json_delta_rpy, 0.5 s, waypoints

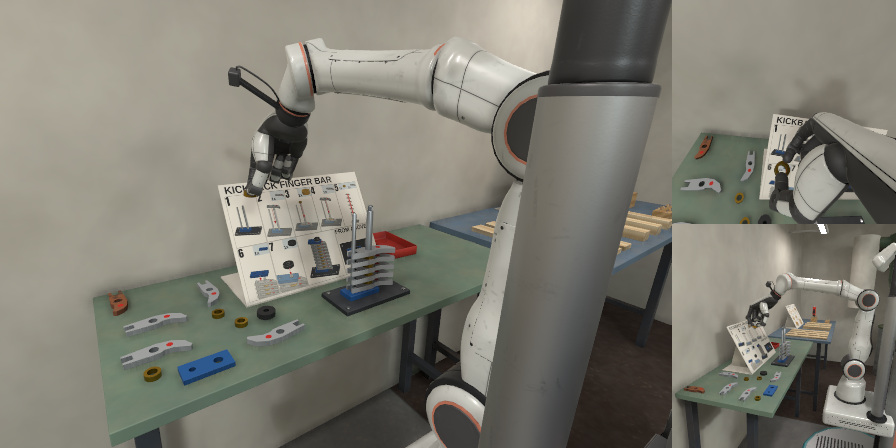R 584 107 271, 7 33 -94, 94 -33 -5, 9, tips 25 45 155, 25 87 156, 9 64 89, -14 61 79, -31 60 72. Base. Camera -156 380 451, 79 -53 -30, -55 -84 2

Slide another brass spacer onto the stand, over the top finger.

{"arm": {"position": {"x": -62.1, "y": -180.6, "z": 0.2}, "rotation": {"roll": -0.6, "pitch": 0.6, "yaw": -0.1}, "grip": 0.00, "thumb": {"thumb_x": 1.3, "thumb_y": 16.0, "thumb_z": -7.3}, "index": {"index_x": 2.9, "index_y": -15.3, "index_z": -7.8}, "middle": {"middle_x": 0.1, "middle_y": -0.5, "middle_z": 0.2}, "ring": {"ring_x": -0.7, "ring_y": -0.3, "ring_z": 0.2}, "little": {"little_x": 0.8, "little_y": -0.3, "little_z": -0.3}}, "base": {"forward": -0.2, "left": 0.0, "turn_left": 0.0}}
